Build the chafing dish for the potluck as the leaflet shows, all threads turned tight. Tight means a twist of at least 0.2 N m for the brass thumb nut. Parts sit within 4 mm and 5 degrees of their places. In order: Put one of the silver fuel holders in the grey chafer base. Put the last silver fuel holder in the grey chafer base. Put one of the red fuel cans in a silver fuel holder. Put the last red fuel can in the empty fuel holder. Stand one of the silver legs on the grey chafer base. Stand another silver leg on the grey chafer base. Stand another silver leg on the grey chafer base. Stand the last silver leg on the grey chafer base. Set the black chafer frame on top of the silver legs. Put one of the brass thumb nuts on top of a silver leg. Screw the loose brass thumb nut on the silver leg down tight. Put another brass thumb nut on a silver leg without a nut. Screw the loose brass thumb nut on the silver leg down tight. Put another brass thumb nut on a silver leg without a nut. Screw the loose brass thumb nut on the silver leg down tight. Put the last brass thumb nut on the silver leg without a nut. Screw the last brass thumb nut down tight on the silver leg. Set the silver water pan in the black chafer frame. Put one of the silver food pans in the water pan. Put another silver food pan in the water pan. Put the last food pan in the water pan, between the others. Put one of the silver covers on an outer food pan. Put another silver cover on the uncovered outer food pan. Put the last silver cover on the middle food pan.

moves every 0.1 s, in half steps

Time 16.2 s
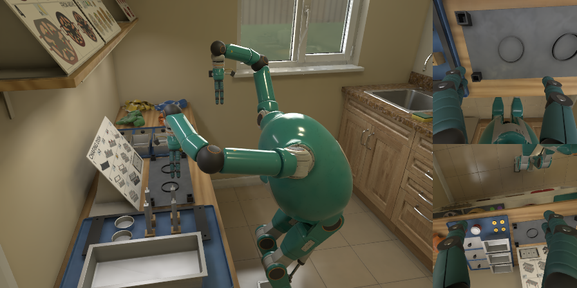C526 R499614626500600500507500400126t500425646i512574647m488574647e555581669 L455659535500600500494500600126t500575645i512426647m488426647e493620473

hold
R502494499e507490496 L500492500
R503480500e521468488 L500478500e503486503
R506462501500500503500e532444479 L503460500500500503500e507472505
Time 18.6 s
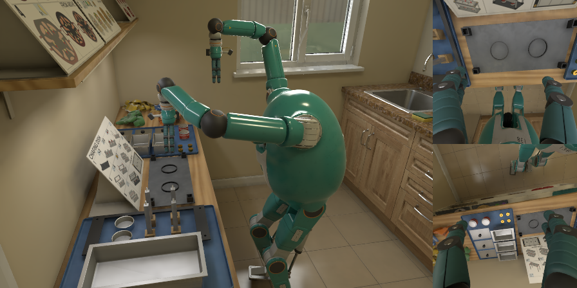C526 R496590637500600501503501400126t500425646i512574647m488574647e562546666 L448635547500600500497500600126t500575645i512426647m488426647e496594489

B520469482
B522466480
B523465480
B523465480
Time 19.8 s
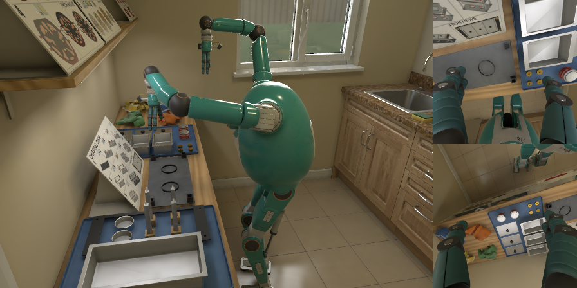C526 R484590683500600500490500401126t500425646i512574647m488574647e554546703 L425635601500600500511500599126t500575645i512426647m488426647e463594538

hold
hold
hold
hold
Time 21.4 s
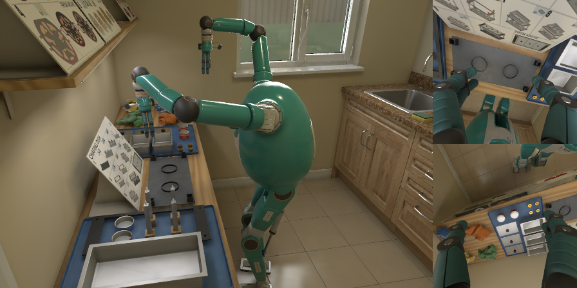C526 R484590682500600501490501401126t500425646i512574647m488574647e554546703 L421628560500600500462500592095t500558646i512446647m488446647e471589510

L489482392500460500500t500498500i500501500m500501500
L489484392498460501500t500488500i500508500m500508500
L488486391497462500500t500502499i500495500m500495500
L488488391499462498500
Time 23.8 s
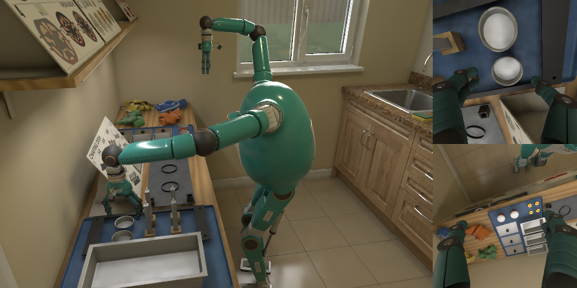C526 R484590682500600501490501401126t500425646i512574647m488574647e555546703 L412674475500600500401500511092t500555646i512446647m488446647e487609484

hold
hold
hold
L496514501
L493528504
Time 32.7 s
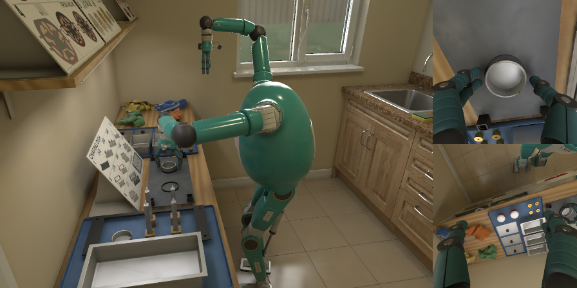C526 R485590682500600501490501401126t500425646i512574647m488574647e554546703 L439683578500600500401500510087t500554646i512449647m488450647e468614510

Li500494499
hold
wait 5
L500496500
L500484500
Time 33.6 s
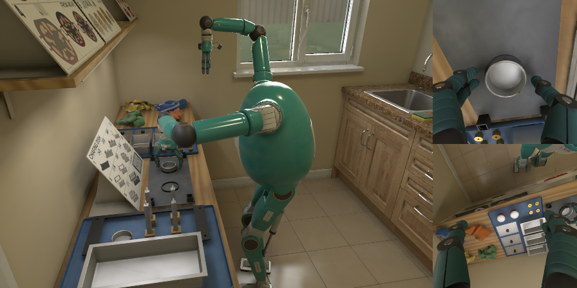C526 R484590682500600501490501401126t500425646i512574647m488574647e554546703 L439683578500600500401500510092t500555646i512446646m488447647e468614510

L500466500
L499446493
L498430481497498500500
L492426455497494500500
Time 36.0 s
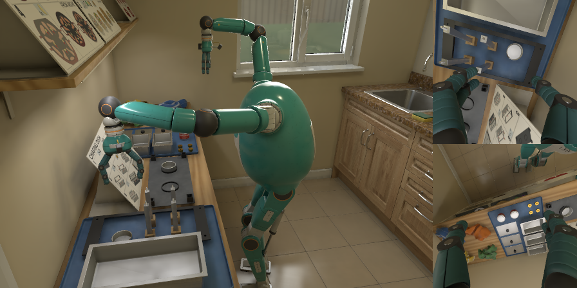C526 R485590682500600501490501401126t500425646i512574647m488574647e554547703 L418635470507598482406501465092t500555646i512446646m488447647e486593487

L483572423494490499500
L488590445494492499500
L492600462
L494598479
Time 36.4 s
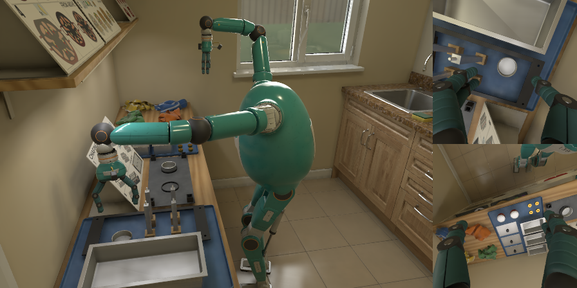C526 R484590682500600501490501401126t500425646i512574647m488574647e554547703 L415653457509597480408500460092t500555646i512446646m488447647e481602490

L496588493498500501500
L499576498
L500562500
L500548500
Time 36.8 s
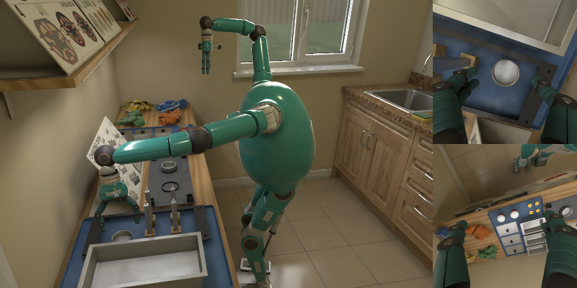C526 R485590682500600501490501401126t500425646i512574647m488574647e554547703 L415670456509597479408500460092t500555646i512446646m488447647e481610489

L500534500
L500518500
hold
L500500500
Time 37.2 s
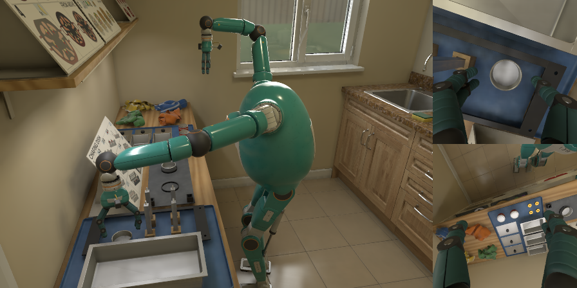C526 R485590682500600501490501401126t500425646i512574647m488574647e554547703 L415675456509597479408500460092t500555646i512446646m488447647e481612489

L500500500
L500502500
L497512500
L494526499
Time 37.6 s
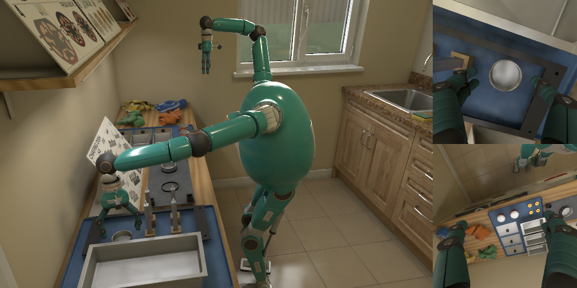C526 R485590682500600501490501401126t500425646i512574647m488574647e554547703 L414676456509597479408500460092t500555646i512446646m488447647e481613490

L496534501
L497534500
L499528498
L500520500
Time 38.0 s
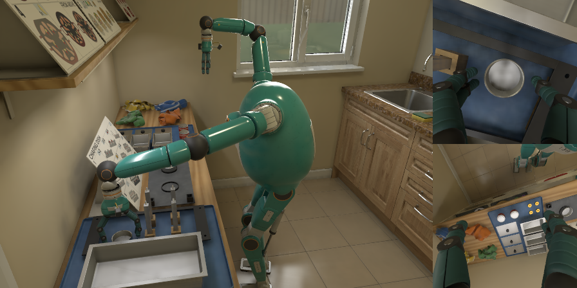C526 R484590682500600501490501401126t500425646i512574647m488574647e554547703 L414683456509597479408500460092t500555646i512446646m488447647e479617492

L500510500
hold
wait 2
Lt500489500i500508500m500506500
Lt500484500i500513500m500511500
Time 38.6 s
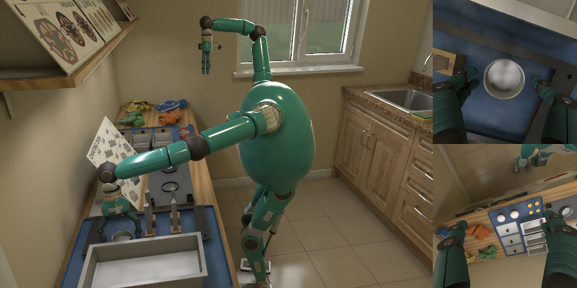C526 R484590682500600501490501401126t500425646i512574647m488574647e554547703 L414684456509597479408500460089t500553646i512447646m488447647e479618492

Lt500486500i500513500
Lt500494500i500512500m500511500
Li500505500m500510500
Lt500508500i500500501m500505500
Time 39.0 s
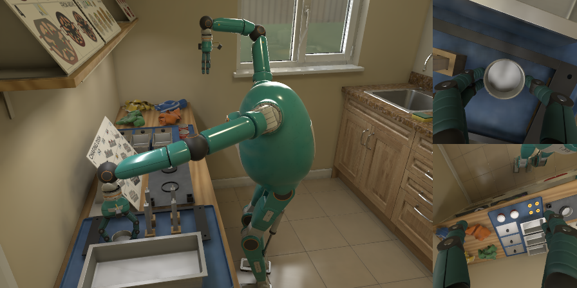C526 R485590682500600501490501401126t500425646i512574647m488574647e554547703 L414684456509597479408500460065t500542646i512460646m488460647e479618492

Lt500505500i500501500m500500499
Lt500494499i500504499m500501499
Lt500486499i500509499m500506499
Lt500483498i500511499m500510499
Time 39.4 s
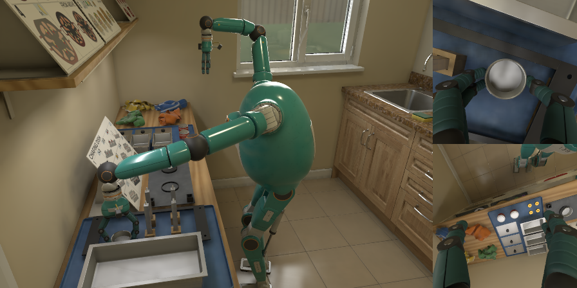C526 R484590682500600501490501401126t500425646i512574647m488574647e554547703 L414684456509597479408500460063t500542645i512461646m488462646e479618492

hold
Lt500486498i500513499m500512499
L500494500
L500478500
L500454500
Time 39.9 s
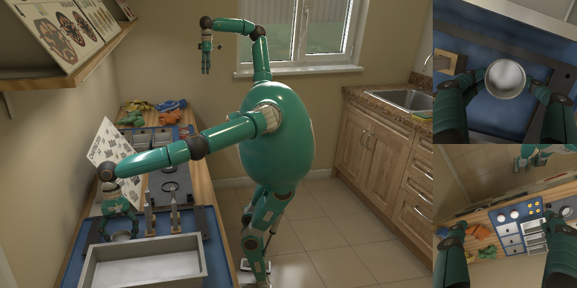C526 R484590682500600501490501401126t500425646i512574647m488574647e554547703 L414682456509597479408500460061t500541645i512462647m488463647e479617492

L500434500
L500418500
L498404501
L499396506
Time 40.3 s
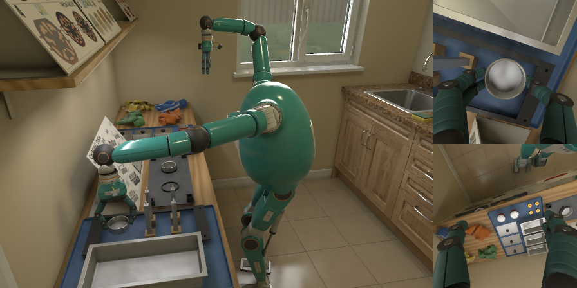C526 R485590682500600501490501401126t500425646i512574647m488574647e554547703 L414665456509597479408499460061t500541645i512462647m488463647e480608491

L505396512
L509398524
L515406540
L520420556
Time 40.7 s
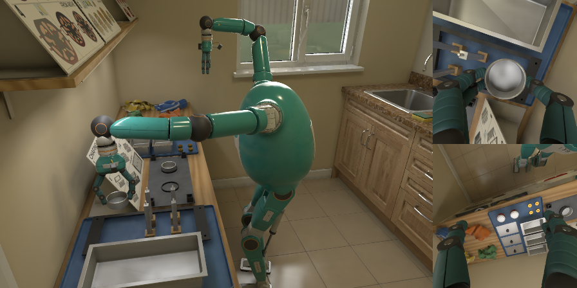C526 R484590682500600501490501401126t500425646i512574647m488574647e554547703 L415643462509597479408499460061t500541645i512462647m488463647e483597489

L527440574e537462475
L531464588
L537486596
L537506599
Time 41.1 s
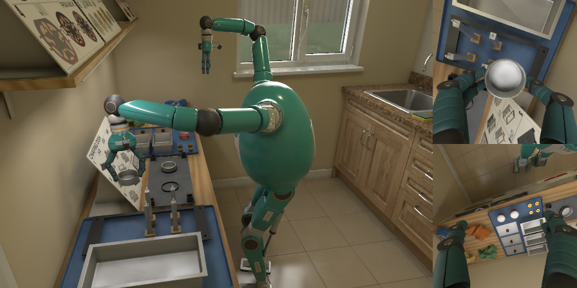C526 R485590682500600501490501401126t500425646i512574647m488574647e554546703 L423634480509597479408499460061t500541645i512462647m488463647e491591483

L536518597
L535530596
L532540593
L531548591501500502500
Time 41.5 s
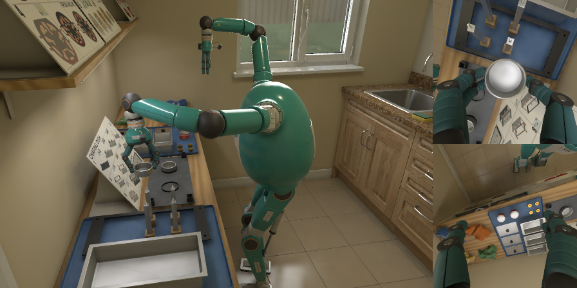C526 R485590682500600501490501401126t500425646i512574647m488574647e554546703 L430640500509597479408500460061t500541645i512462647m488463647e493592481

L531556588
L530560584
L529564580e480516514
L527566577e477516516
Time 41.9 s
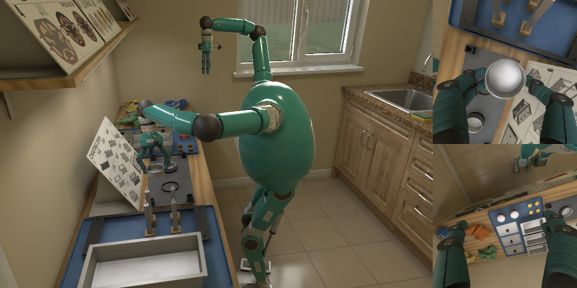C526 R485590682500600501490501401126t500425646i512574647m488574647e555546703 L437653519508597479408499460061t500541645i512462647m488463647e490596483

L528568575
L527566571
L522556562
L519554549
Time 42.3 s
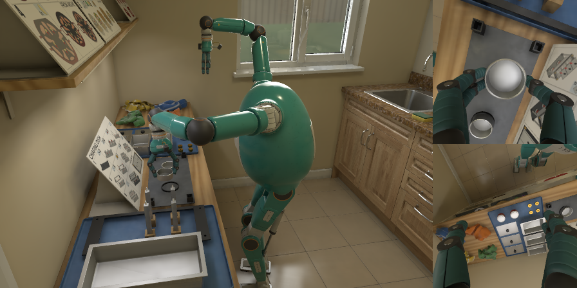C526 R484590682500600501490501401126t500425646i512574647m488574647e554547703 L443667534509597479408499460061t500541645i512462647m488463647e484601488

L512552534
L506546521
L505538509
L501524502
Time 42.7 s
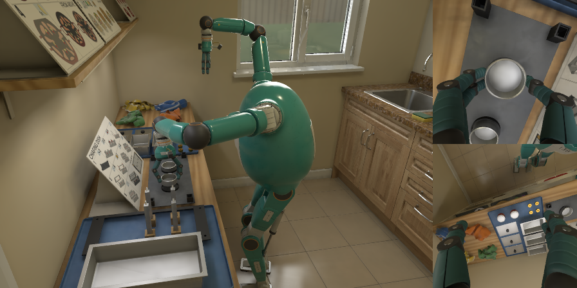C526 R484590682500600501490501401126t500425646i512574647m488574647e554547703 L445677539509597479409500460061t500541645i512462647m488463647e481606490

L500510500
hold
hold
L500502500
L501504502
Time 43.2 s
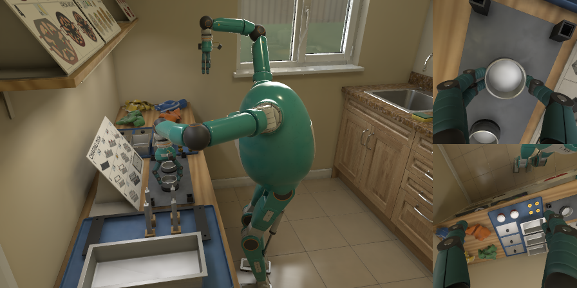C526 R484590682500600501490501401126t500425646i512574647m488574647e554547703 L445679539509597479408500460061t500541645i512462647m488463647e481607490

L501508502502500499500
L501508502
L500508503
L500508503
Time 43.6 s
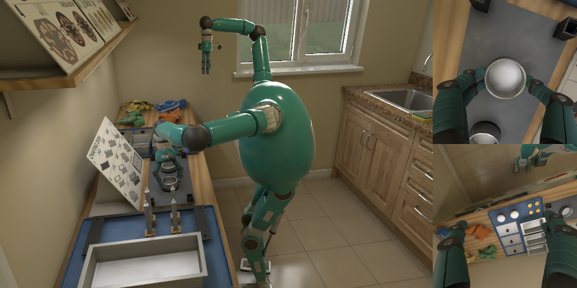C526 R484590682500600501490501401126t500425646i512574647m488574647e554547703 L445680539510597480408501460061t500541645i512462647m488463647e480608490

L500508500
L502508499
L500508500
L500508500
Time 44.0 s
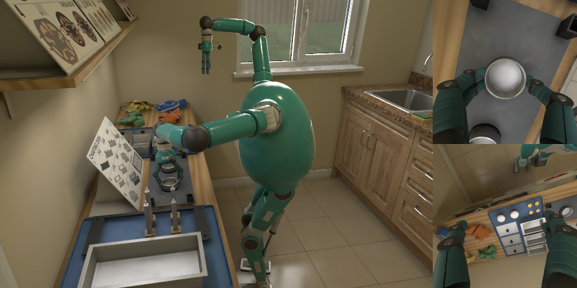C526 R485590682500600501490501401126t500425646i512574647m488574647e554547703 L445682539510597480408501460061t500541645i512462647m488463647e480609490

L500506500
L500506500
L500504500
L500500500
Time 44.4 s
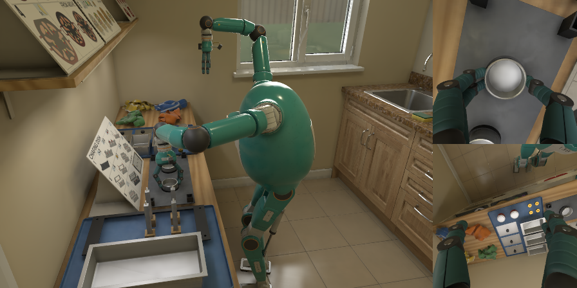C526 R485590682500600501490501401126t500425646i512574647m488574647e554547703 L445683540510597480409501460061t500541645i512462647m488463647e480609490

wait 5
Lt500487498i500511498m500510498
Lt500494499i500505499m500504499
Lt500501500i500499500m500499500
Lt500502500i500498500m500498500
Lt500503500i500497500m500497500
Lt500503500i500496500m500496500
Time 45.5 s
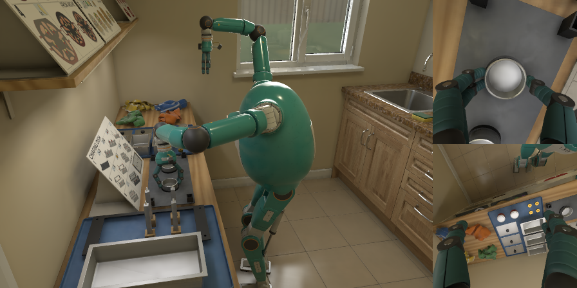C526 R485590682500600501490501401126t500425646i512574647m488574647e554547703 L445683540510597480409501460066t500543645i512460647m488461646e480609490

Lt500508500i500491500m500490500
Lt500506500
hold
hold
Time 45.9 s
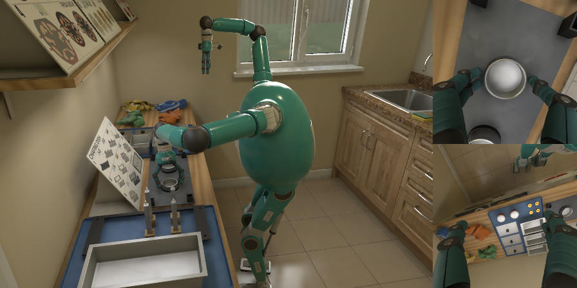C526 R485590682500600501490501401126t500425646i512574647m488574647e554547703 L445683539510597480409501460081t500550645i512452647m488452647e480609490

hold
L500498500
hold
L500488500
L500474500
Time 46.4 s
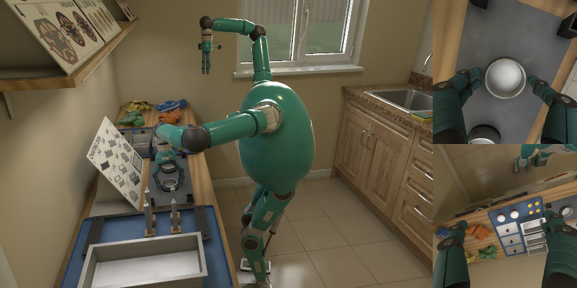C526 R484590682500600501490501401126t500425646i512574647m488574647e554547703 L445682539510597480409501460082t500550645i512451647m488451646e480609490

L499454506
L500438513
L500438541503504500500
L501454574507510502500
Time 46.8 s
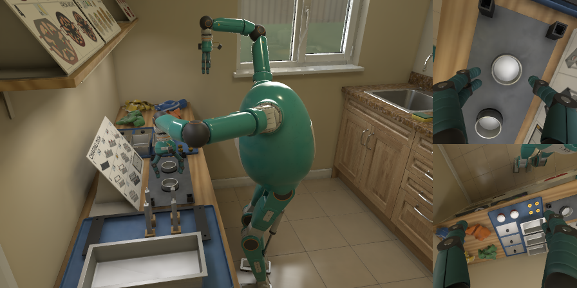C526 R485590682500600501490501401126t500425646i512574647m488574647e554547703 L445670544509598481408501461082t500550645i512451647m488451646e479604492

L502468594510512502500
L503476601510512502500
L503480601510510502500
L502482604511510504500
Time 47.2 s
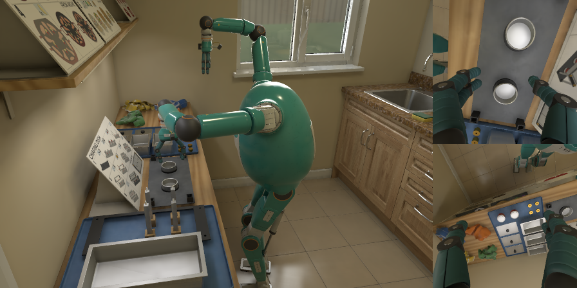C526 R484590682500600501490501401126t500425646i512574647m488574647e554547703 L446664565505599486405501469082t500550645i512451647m488451646e472604504

L502482604511512504500e469494567
L503486601510512502500
L504490603511512501500
L502494604513512503500
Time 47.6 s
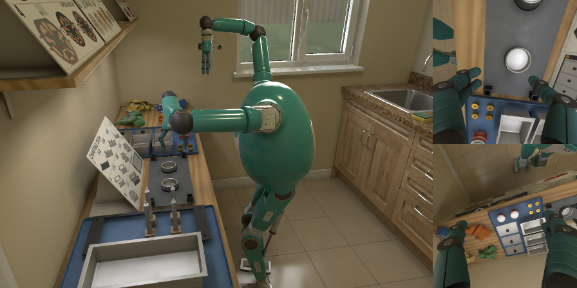C526 R485590682500600501490501401126t500425646i512574647m488574647e554547703 L446661588503600494403501478082t500550645i512451647m488451646e465604519

L502496604511512504500
L502500604510512502500
L502502604511512501500
L503506601513512503500
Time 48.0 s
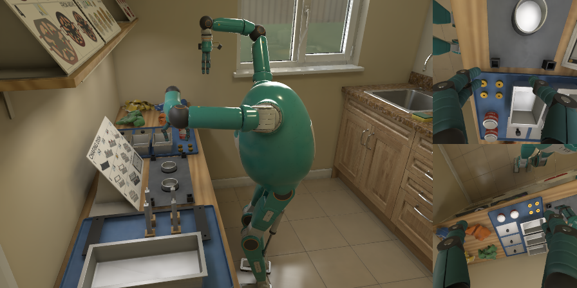C526 R485590682500600501490501401126t500425646i512574647m488574647e554547703 L447661611501600501401501487082t500550645i512451647m488451646e462605537

L503510601513512503500
L503512601511512501500
L501512602511512501500
L503516601511512501500
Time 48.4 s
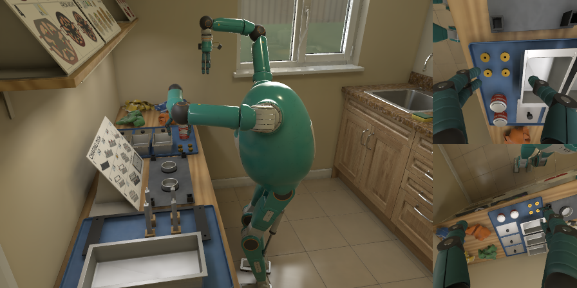C526 R484590682500600501490501401126t500425646i512574647m488574647e554547703 L447663633501600509400501496082t500550645i512451647m488451646e462608555

L503518601511512501500
L503518598511510501500
L504518590511510501500
L503518580508510501500
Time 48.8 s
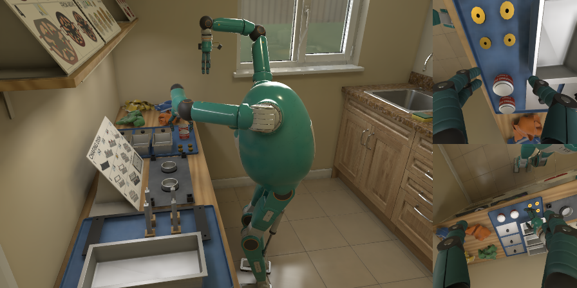C526 R485590682500600501490501401126t500425646i512574647m488574647e554547703 L448667655502599517400501505082t500550645i512451647m488451646e467612573

L500516567508508501500
L500512557507506499500
L500510544506504501500
L502506534504504502500
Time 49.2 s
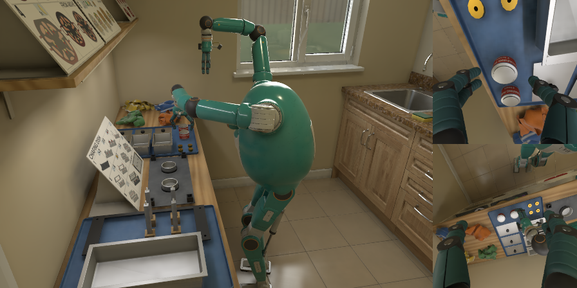C526 R484590682500600501490501401126t500425646i512574647m488574647e554547703 L448670668503598521400501510082t500550645i512451647m488451646e474613586

L501504520
hold
hold
L500514500
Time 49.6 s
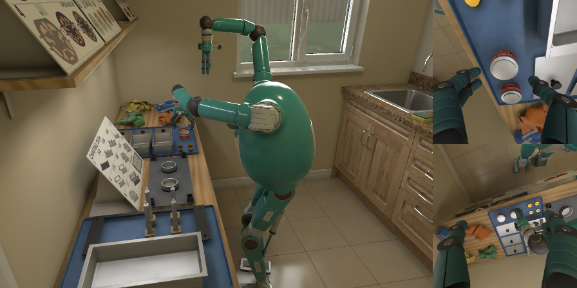C526 R485590682500600501490501401126t500425646i512574647m488574647e554547703 L448670670502598522401500511082t500550645i512451647m488451646e476614589

L501530502
L501536502
L501534502
L500528500
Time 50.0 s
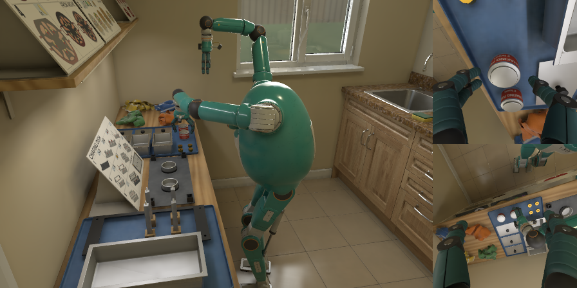C526 R484590682500600501490501401126t500425646i512574647m488574647e554547703 L448677671502598522401500511082t500550645i512451647m488451646e477617589

L500522500
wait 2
L500500500
hold
Lt500494500i500504500m500505500
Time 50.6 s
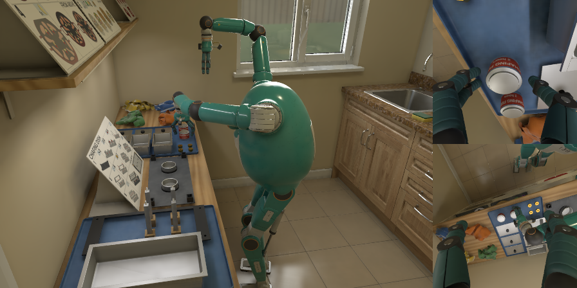C526 R485590682500600501490501401126t500425646i512574647m488574647e554547703 L448680671502598522401500511082t500550645i512451647m488451646e477619589

Lt500486500i500512500m500512500
Li500512500m500512500
Li500512500m500512500
Lt500501500i500501500m500501500
